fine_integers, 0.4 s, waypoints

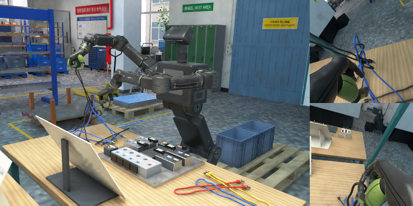R 540 -352 408, 12 32 -94, 93 -38 -1, 0, tips 18 36 106, 19 52 108, 6 45 63, -10 43 56, -22 41 51. L 407 -252 201, -2 -2 -100, -47 88 0, 14, tips 15 -26 124, 15 -67 125, 6 -44 74, -10 -40 66, -21 -39 59. Base. Camera 1358 1113 612, -69 -69 -23, -71 70 3
54039,-35164,40803,-24169,-16250,-4183,0,1766,3619,10620,1896,5242,10841,649,4467,6265,-1004,4327,5589,-2174,4145,5115,40726,-25152,20125,7595,-30235,170,1401,1477,-2621,12420,1546,-6693,12547,622,-4352,7408,-965,-4018,6558,-2149,-3914,5930,0,0,0

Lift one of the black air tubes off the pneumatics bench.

54029,-35147,40853,-24174,-16248,-4184,0,1811,4265,10294,2047,4573,10403,645,4442,6333,-997,4292,5573,-2137,4143,5116,39939,-26527,20303,2331,-33731,-272,1362,1484,-2628,12421,1530,-6729,12551,617,-4345,7409,-966,-4019,6564,-2114,-3909,5867,15,-10,-2
